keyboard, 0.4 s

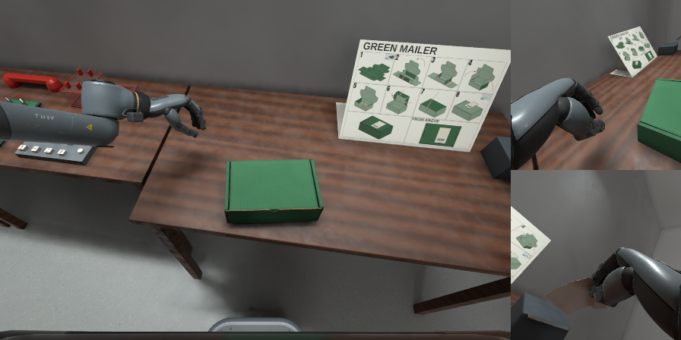R 764 459 338, 42 45 79, 21 -89 40, 0, tips 17 41 122, 24 53 125, 6 54 124, -13 50 120. L -157 481 480, 46 88 -8, -56 22 -80, 10, tips 17 -33 123, 25 -60 125, 6 -60 124, -14 -61 121. Base. Head 0 54. Camera 638, 0 81 58, 100 0 0

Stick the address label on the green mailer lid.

R> a4 r1 w1
